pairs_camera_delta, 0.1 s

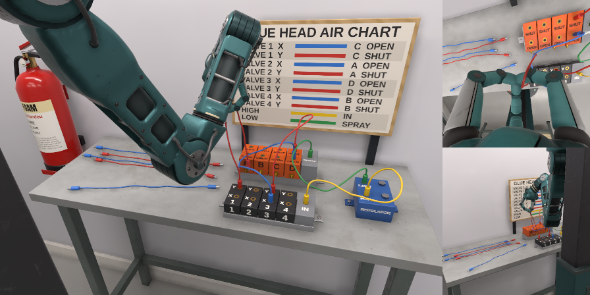R 11 -92 784, 6 73 68, 55 54 -63, 0, tips 0 -8 137, 7 4 138, -6 3 138. Base. Camera 534, -5 -87 -48

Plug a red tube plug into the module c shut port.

position x=+1 y=+1 z=-2 rotation rx=-0.1 ry=+1.4 rz=+1.1 thumb thumb_x=+0 thumb_y=+4 thumb_z=-3 index index_x=-7 index_y=-4 index_z=-6 middle middle_x=+8 middle_y=-5 middle_z=-6 | base forward=+0 left=+0 turn_left=+0.0
